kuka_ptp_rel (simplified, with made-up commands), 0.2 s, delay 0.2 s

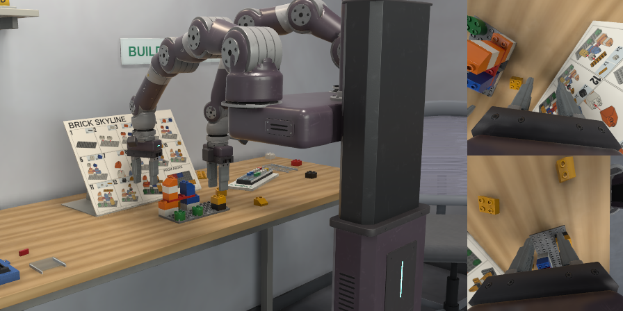R joints -17 55 30 76 1 19 -66, 453 -65 849, -1 1 -100, -99 13 1, 47. L joints -10 78 14 38 0 49 -58, 597 99 868, 0 0 -100, 92 38 0, 46. Torso joints 825. Base. Camera -775 1046 1261, 71 -68 -19, -69 -72 -1

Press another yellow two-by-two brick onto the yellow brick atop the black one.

R: PTP_REL {A1 3.91, A2 3.97, A3 -3.01, A4 -5.17, A5 -0.09, A6 4.15, A7 2.79}
